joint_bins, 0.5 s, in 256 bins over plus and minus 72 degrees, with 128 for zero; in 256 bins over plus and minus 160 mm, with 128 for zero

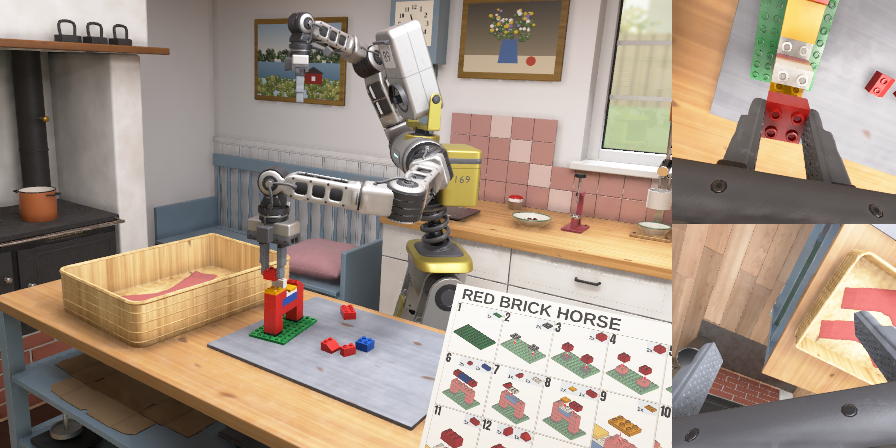R joints 156 4 -131 59 -21 106 -141, 399 -63 536, 0 0 -100, 0 100 0, 110. L joints 69 69 -63 84 82 -97 72, 452 454 170, 0 0 -100, -87 50 0, 30. Torso joints 467. Base. Camera 393 1793 618, -6 -97 -24, -100 5 3

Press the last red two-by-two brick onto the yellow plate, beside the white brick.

128 128 128 128 128 128 128 255 120 132 130 124 139 139 121 47 128 128 128 128
